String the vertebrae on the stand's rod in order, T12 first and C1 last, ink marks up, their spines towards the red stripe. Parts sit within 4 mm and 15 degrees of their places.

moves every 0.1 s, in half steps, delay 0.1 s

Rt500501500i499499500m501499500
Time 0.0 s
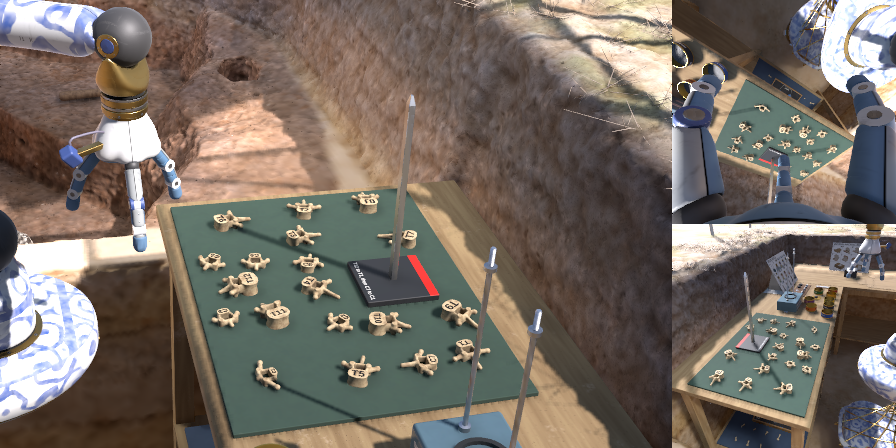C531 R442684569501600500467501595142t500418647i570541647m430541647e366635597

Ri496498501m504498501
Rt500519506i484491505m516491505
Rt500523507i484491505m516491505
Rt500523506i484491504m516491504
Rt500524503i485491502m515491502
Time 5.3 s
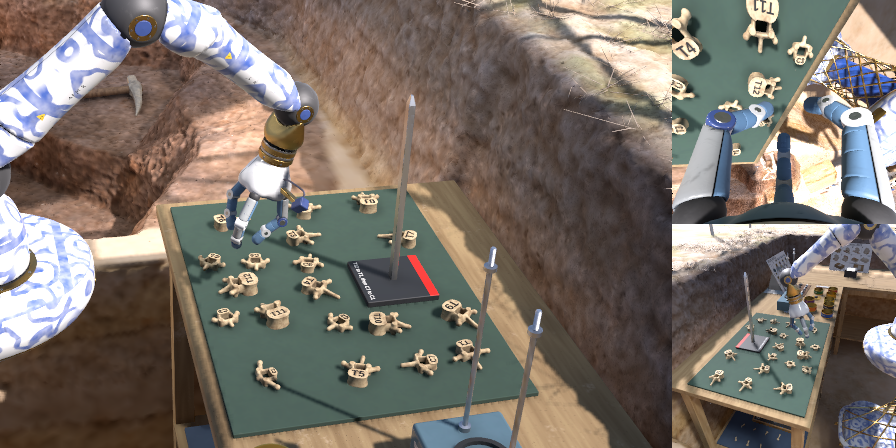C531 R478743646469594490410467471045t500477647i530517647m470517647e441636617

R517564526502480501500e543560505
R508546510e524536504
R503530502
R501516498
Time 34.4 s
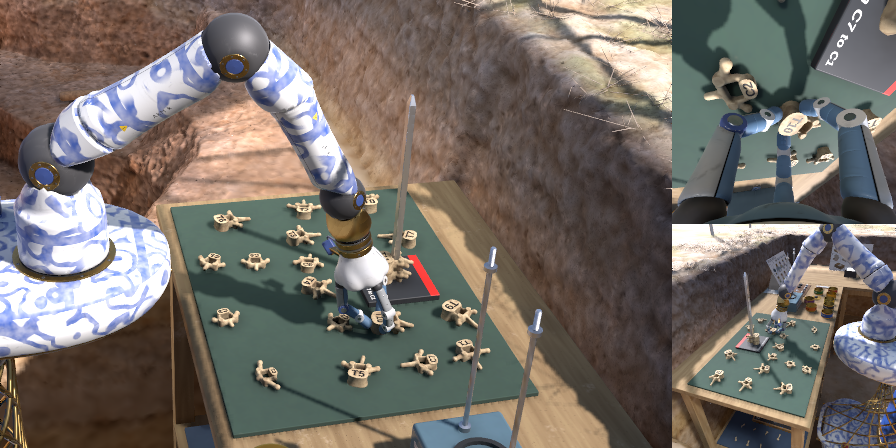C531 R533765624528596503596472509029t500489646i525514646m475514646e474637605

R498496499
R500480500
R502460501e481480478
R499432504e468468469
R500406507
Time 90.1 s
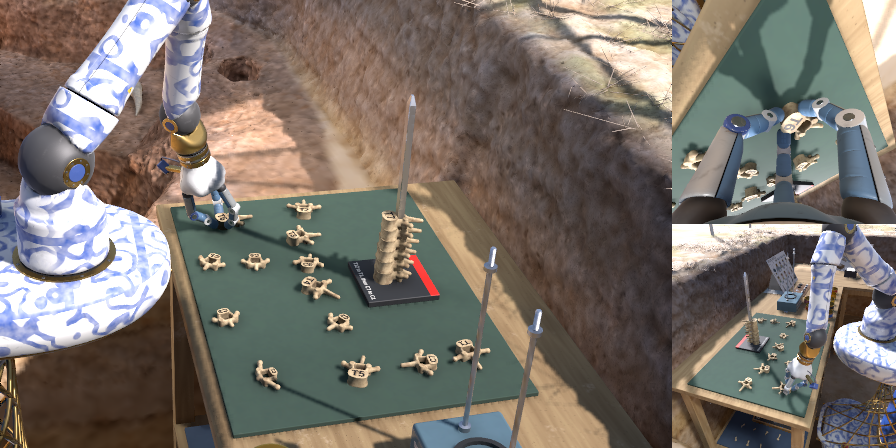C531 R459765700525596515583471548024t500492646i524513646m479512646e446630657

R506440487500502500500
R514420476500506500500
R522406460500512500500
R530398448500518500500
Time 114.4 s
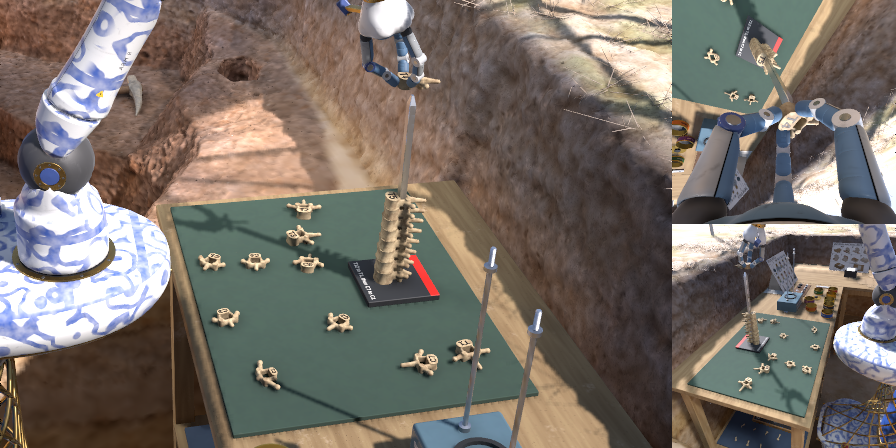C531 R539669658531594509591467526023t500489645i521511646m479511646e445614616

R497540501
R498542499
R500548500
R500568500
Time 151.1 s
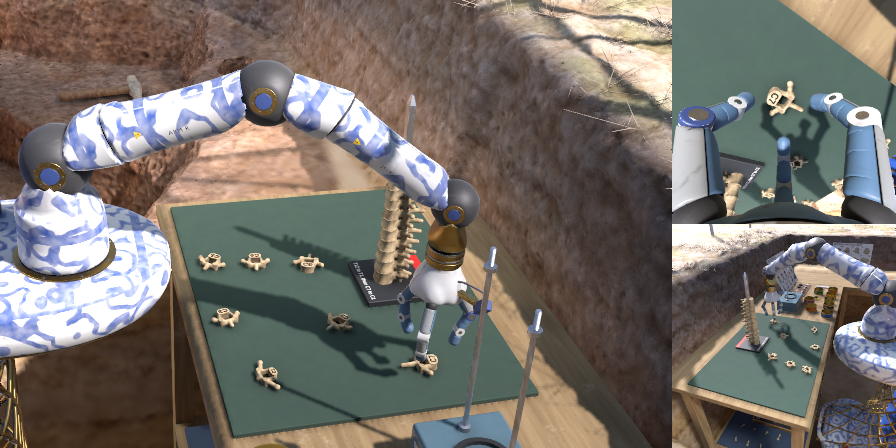C531 R554757599494600499403494478069t500455647i536520647m464520647e485657611

hold
hold
hold
R500516500t500505500i495498500m505498500
R500532500
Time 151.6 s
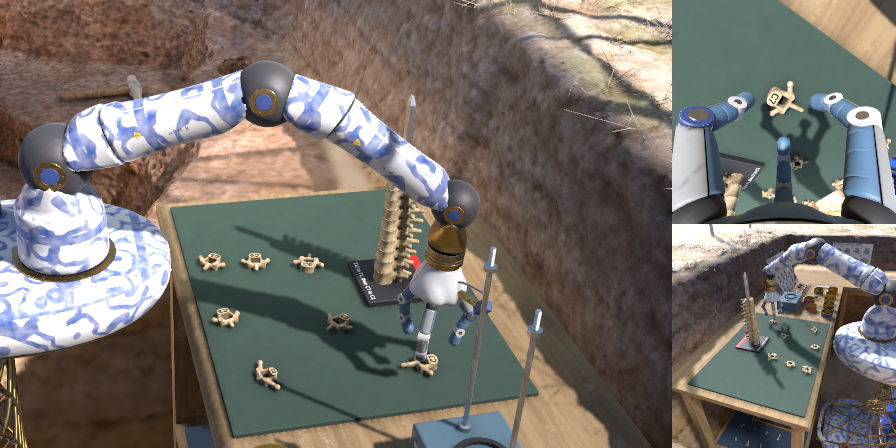C531 R554758599494600499403494477068t500456647i535520647m465520647e485658611

R500538500t500506500i496498500m505498500
R500536500t500506500i496497500m504497500
R497528501t500506500i496497500m504497500
R500518500t500506500i496497500m504497500
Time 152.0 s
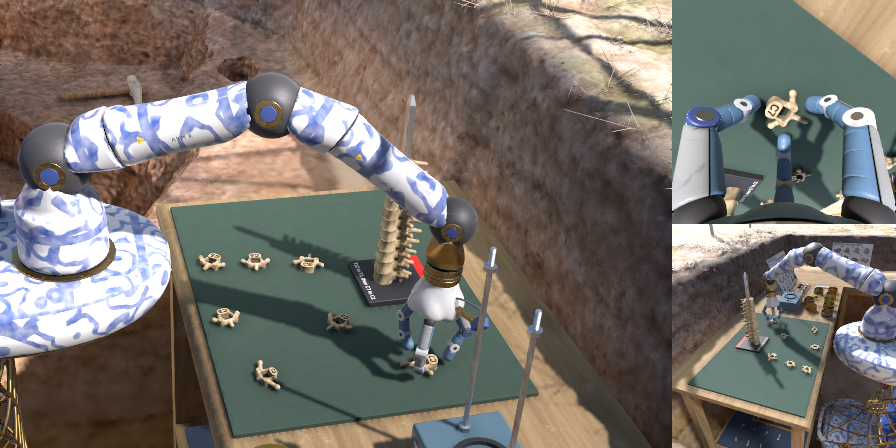C531 R554766599494600499403494477054t500463647i530517647m471517647e487662611

R500510500t500506500i495497500m505497500
Rt500506500i495498500m505498500
Rt500506500i495498500m505498500
Rt500506500i495497500m505497500
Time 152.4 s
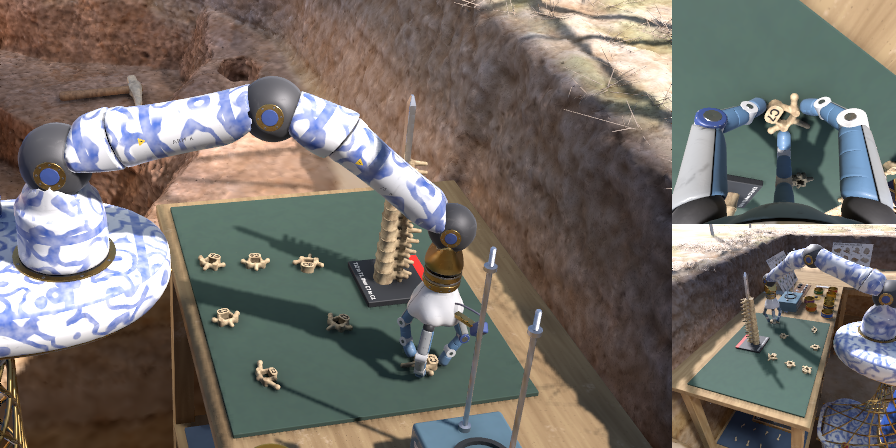C531 R554767599495600499403495477043t500469647i525515647m475514647e487663611

Rt500502499i498499499m502499499
Rt500506498i493495497m507495497
Rt500511496i487492494m513492494
Rt500513495i484491493m516491493
hold
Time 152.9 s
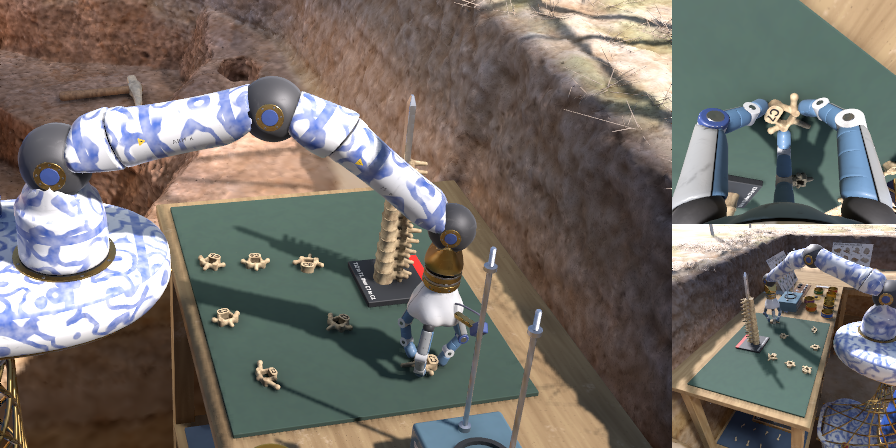C531 R554767599495600499403494477039t500472647i523514646m477513646e487663611

hold
R500480500
R501458503
R503432507500492500500
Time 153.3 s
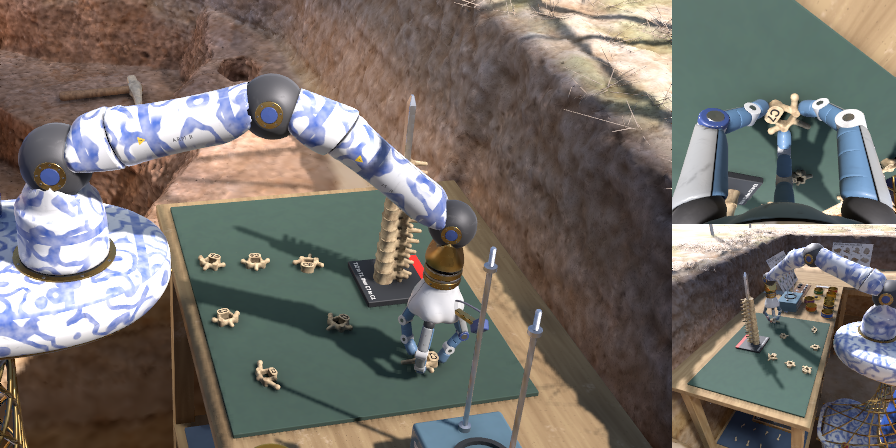C531 R554763599495600499403495477039t500472646i523514646m477514646e486660611

R507410514500482500500
R512396522499458502500
R514394526501434503500
R513400528501420503500
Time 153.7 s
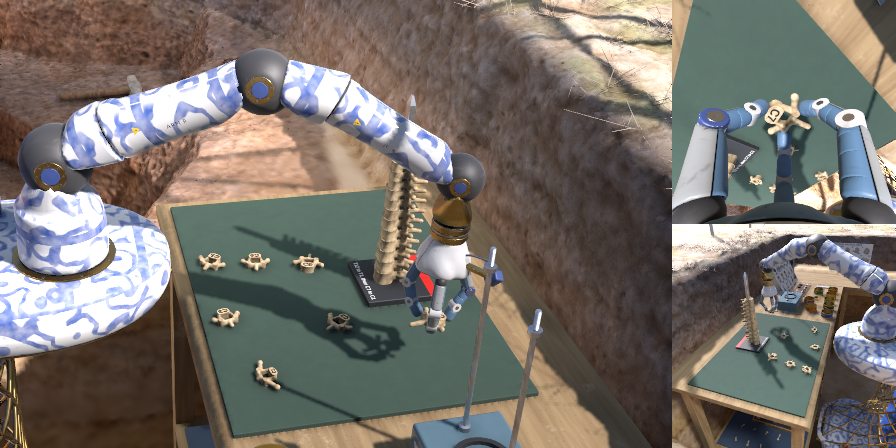C531 R556741604495600497414494449039t500472646i523514646m477514646e482651613

R510410528499414502500
R504416534498412503500
R499418538498412503500
R499418538499412502500
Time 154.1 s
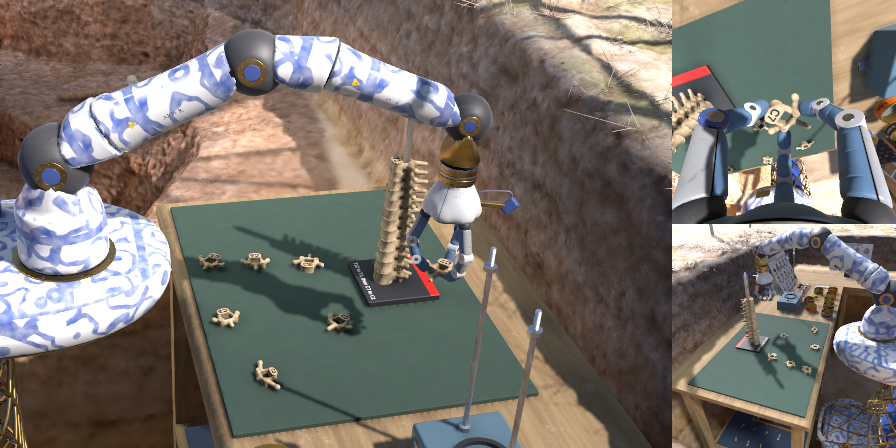C531 R557724610497600493456492410039t500472646i523514646m477514646e480646614

R496418538497412501500
R494420542497412501500
R489422545499410502500e474466499
R488424547500410500500
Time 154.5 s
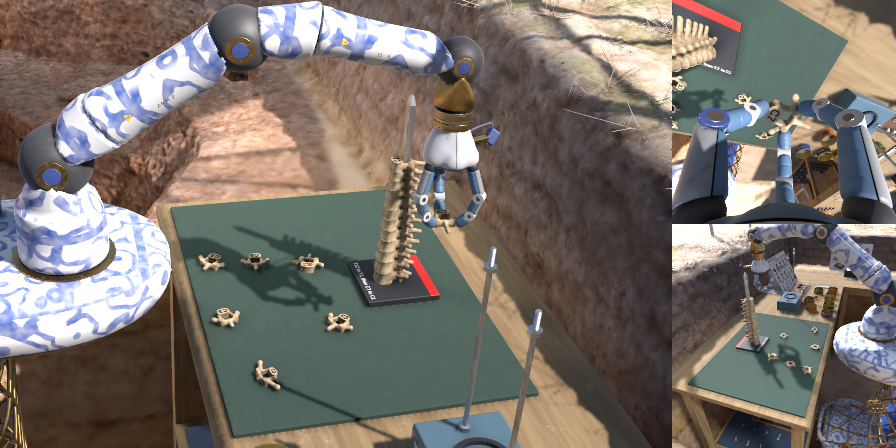C531 R557707619503600490522490403039t500472646i523514646m477514646e474638617

R488424547498412499500
R485426550498412499500
R483428551500412500500
R480430551500412500500
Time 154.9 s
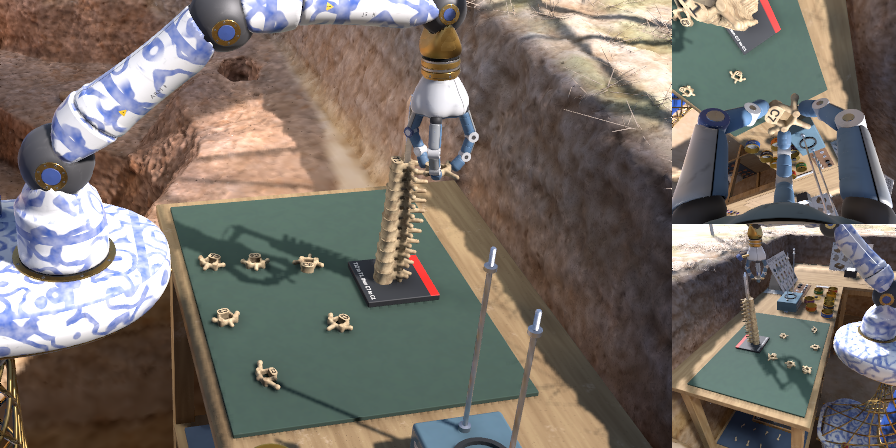C531 R554690630510599493577488438039t500472646i523514646m477514646e468631617

R479432553498412499500
R478432558498414499500
R477430559500420500500
R478438558500438500500
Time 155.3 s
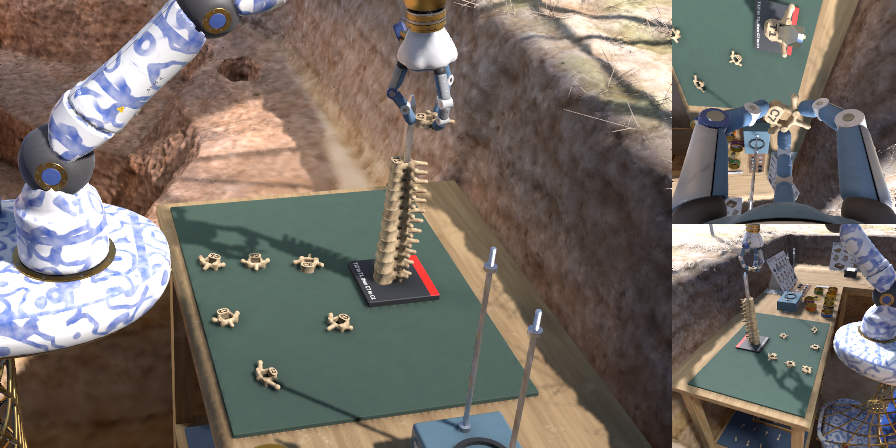C531 R548672643514599501599486505039t500472646i523514646m477514646e463626619

R481452557500458500500
R485474555502476501500
R490494551502488501500
R493504539
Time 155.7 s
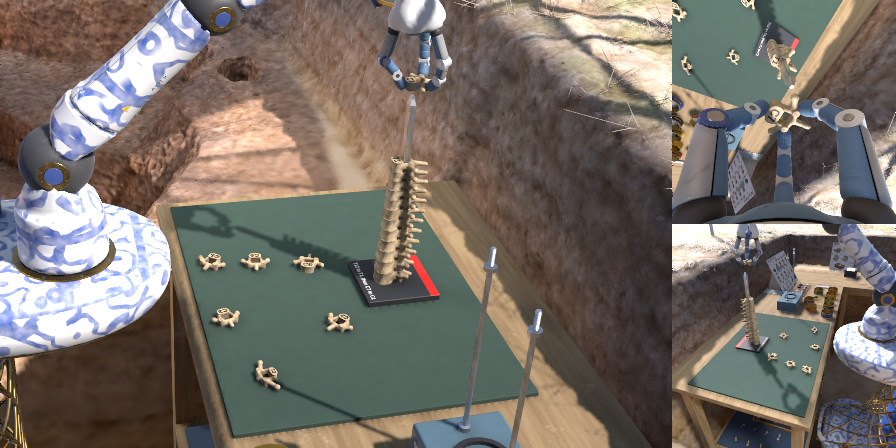C531 R545666655514599504595486527039t500472646i523514646m477514646e464628624

R495506525
R498504513
R499500504
hold
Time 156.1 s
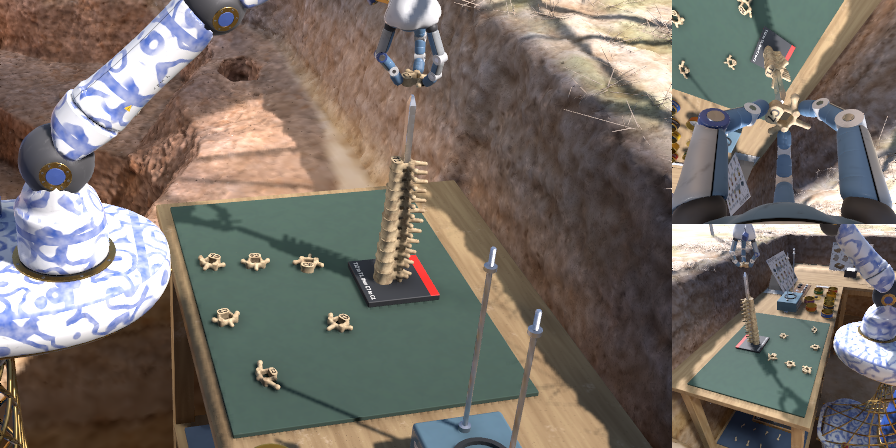C531 R544667659514599504595486527039t500472646i523514646m477514646e464628625

R500500500
hold
hold
R498514499502498497500
R496530499503496495500
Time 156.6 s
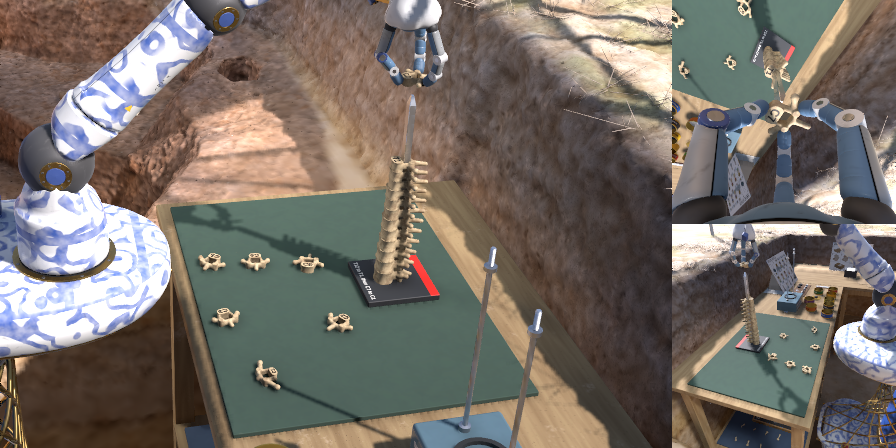C531 R544667659514599505595485527039t500472646i523514646m477514646e464628626

R494536498
R497540501501498498500
R500544500
R500550500
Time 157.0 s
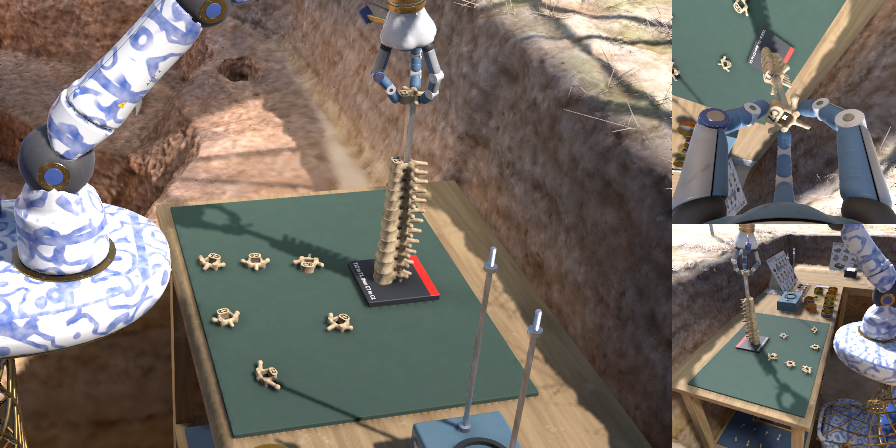C531 R544677659516599506594483529039t500472646i523514646m477514646e460624621

R500564500e500498486
R500576500e505500486
R501570498e503502492
R500558500e505504496
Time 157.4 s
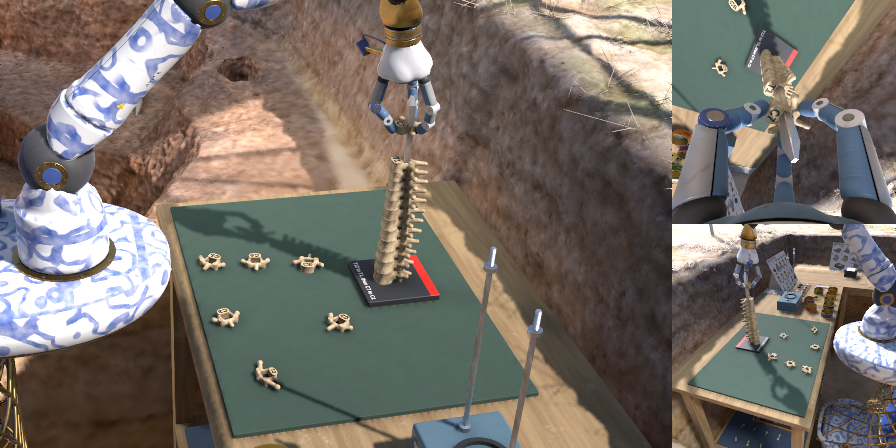C531 R544690659516599506594483529039t500472646i523514646m477514646e460624620

R500542500e504504498
R500528500e503504499
R500512500
Rm516492493
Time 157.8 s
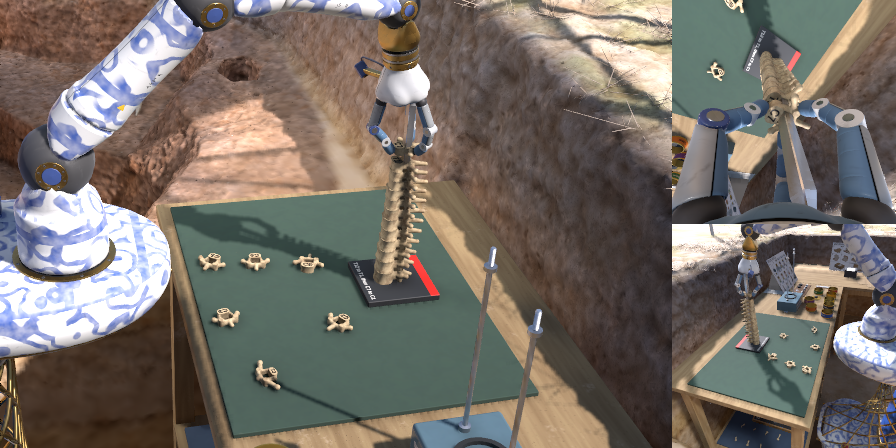C531 R544699659516599507594483528039t500472646i523514646m477514646e461625619

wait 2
Rt500493500i504503500m496502500
Ri504502499m497502499
Rt500494499i503502499m497502499
Rt500492500i504503500m496502500
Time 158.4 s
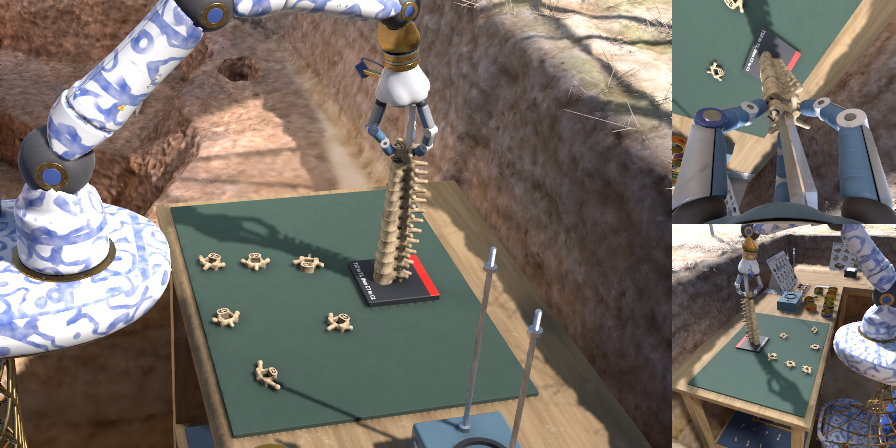C531 R544699659516599507594483528045t500468646i525515646m475515646e461625619

Rt500491500i506503501m494503501
Ri507504501m493503501
Ri507503501m494503501
Rm494503500
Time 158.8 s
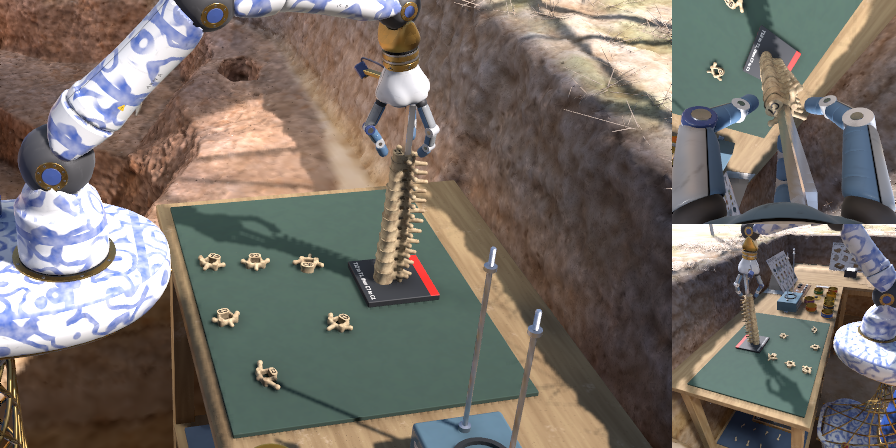C531 R544699659516599507594483528059t500458646i531518646m470517646e461625619

hold
hold
hold
hold
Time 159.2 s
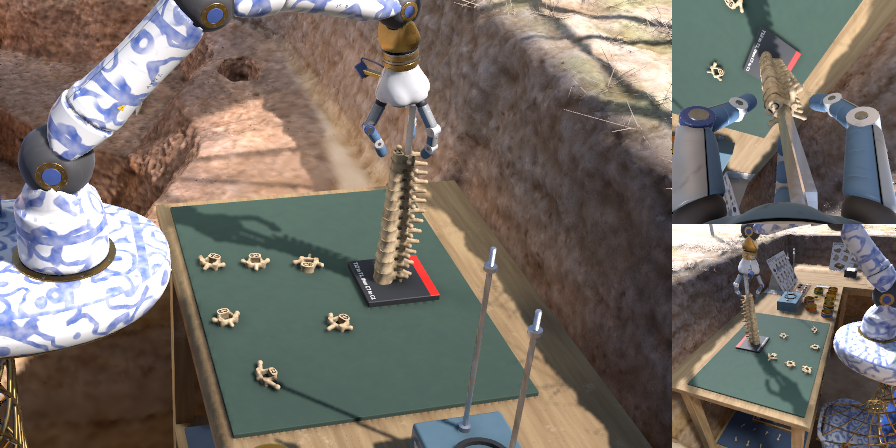C531 R544699659516599507594483528067t500457646i535520647m464520646e461625619

R488486497
R476474493
R468476490
R462492489500496500500
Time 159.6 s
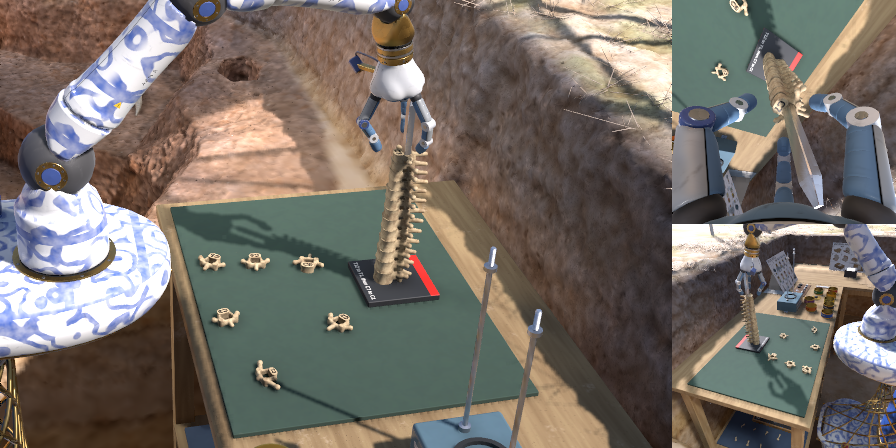C531 R539695658516598507594483529068t500457646i535520647m464521646e457621618

R451520484499486502500
R440548479498474503500
R432570479498458506500
R432578486498446506500
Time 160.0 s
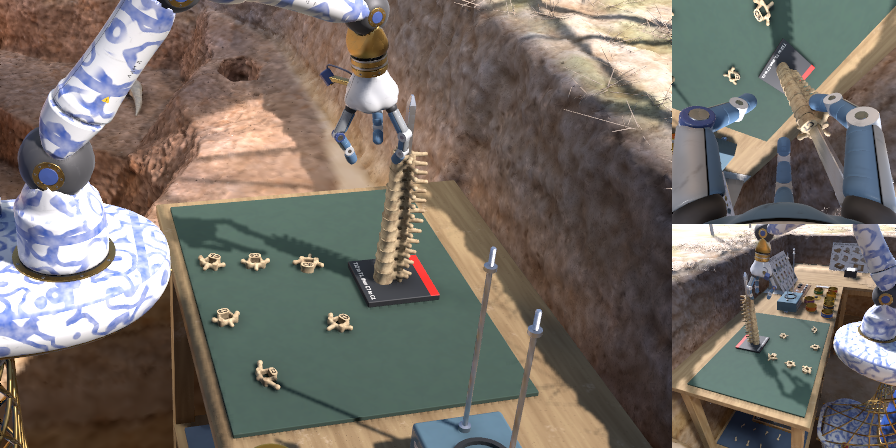C531 R529702655514599508589484542068t500457646i535520647m464521646e451617615

R442578497497446505500
R453574509497450505500
R458572513497452505500
R456574511495452504500
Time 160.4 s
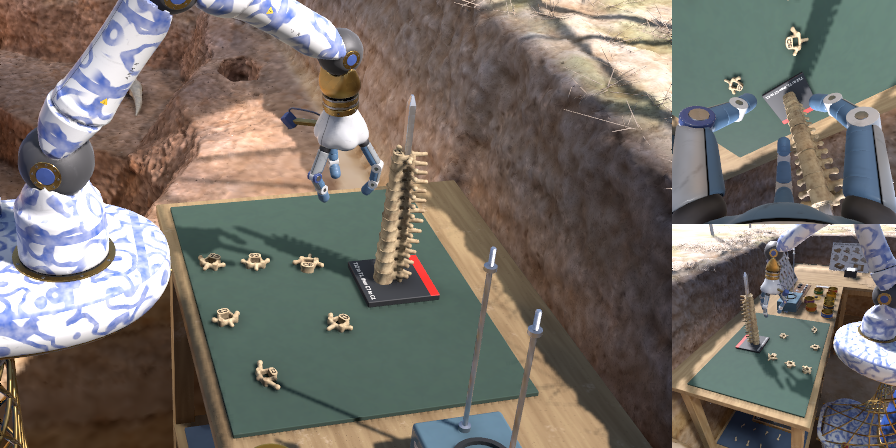C531 R516719655508599510566488574068t500457646i535520647m464520646e450616612

R457582524496446502500e539526500
R465588541496442502500
R474590553494444501500
R481586557494450501500
